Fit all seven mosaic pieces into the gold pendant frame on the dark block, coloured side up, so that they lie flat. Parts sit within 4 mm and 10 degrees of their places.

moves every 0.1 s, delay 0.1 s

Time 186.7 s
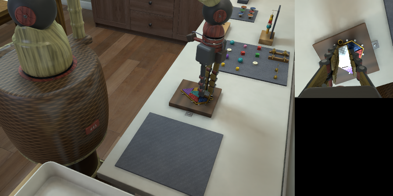C540 R550647438500600500429500430025e486493439

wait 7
R499499499
R498501499
R498502499
R498502500
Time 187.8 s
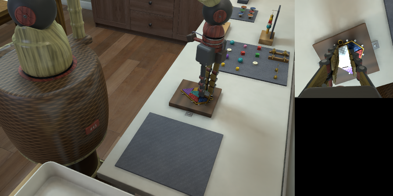C540 R550647438500600500429500430025e487493439

hold
R498499501500501500500
R498499500
R498499500
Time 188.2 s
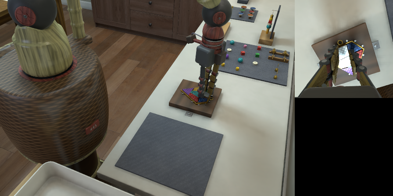C540 R550648438500600500428500430025e487494439

hold
hold
R499499500500500500510
R499499500500500500506
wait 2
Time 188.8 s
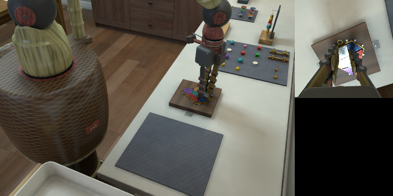C540 R550648438500600500428500430025e487494439

hold
hold
hold
hold
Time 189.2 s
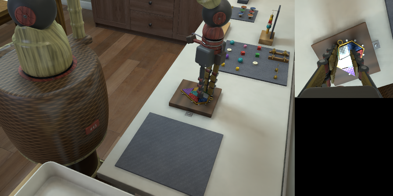C540 R550648438500600500428500430031e487494439

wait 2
R498492500
R498486500
R498481500
R497480500500500500540
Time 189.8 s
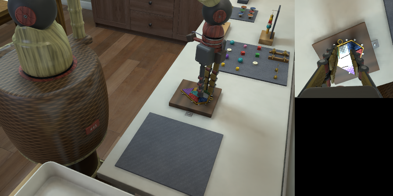C540 R549646438500600500428500430031e486492439

R497473500500500500540
R497467501500500500540
R497463501500500500540
R496466501500500501540
